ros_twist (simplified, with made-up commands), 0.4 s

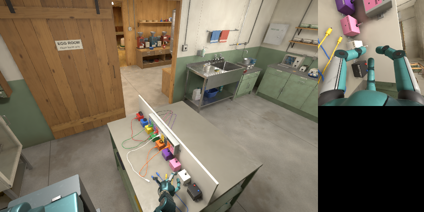R -128 572 1034, -46 84 -28, 61 53 60, 28, tips 0 -23 152, 20 11 153, -19 11 152. Base. Camera 264 201 1943, -71 42 -56, 49 87 3

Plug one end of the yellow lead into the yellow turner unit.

twist: {linear: {x: -0.079, y: -0.044, z: -0.178}, angular: {x: -0.51, y: -0.15, z: 0.43}}
gripper: {position: 0.028}
thumb: {thumb_x: 0.000, thumb_y: 0.000, thumb_z: 0.000}
index: {index_x: 0.000, index_y: 0.000, index_z: 0.000}
middle: {middle_x: 0.000, middle_y: 0.000, middle_z: 0.000}
cmd_vel: {linear: {x: 0.000, y: 0.000}, angular: {z: 0.000}}
